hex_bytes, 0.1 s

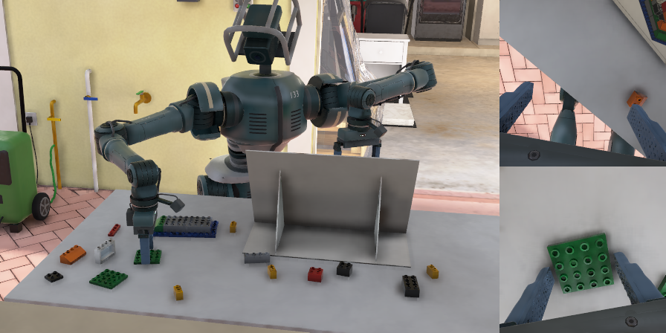R -253 718 1409, 0 100 0, 5 1 -100, 70. L 309 597 1700, -1 100 0, -93 -1 -36, 110. Base. Camera 737, 0 33 94, 100 -1 0

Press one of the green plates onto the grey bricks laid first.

8008008008008008005C4800800800800800800000800800800
